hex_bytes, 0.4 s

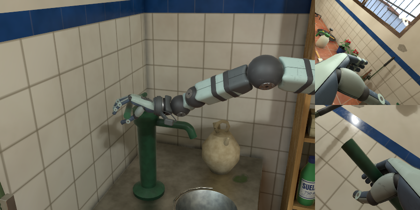R -131 380 897, -81 57 -12, -58 -81 8, 27, tips 13 17 105, 17 57 105, 4 57 105, -10 57 102. L 361 127 405, -67 -3 74, 74 -9 67, 81, tips 13 10 103, 18 -89 104, 3 -89 105, -11 -90 102. Camera 939, -1 36 93, 100 2 0

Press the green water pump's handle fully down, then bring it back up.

8137FB7FF800800800DAE80185680180079E8018007B38018007B3801800800800800800800000800800800800800800800800800800800800
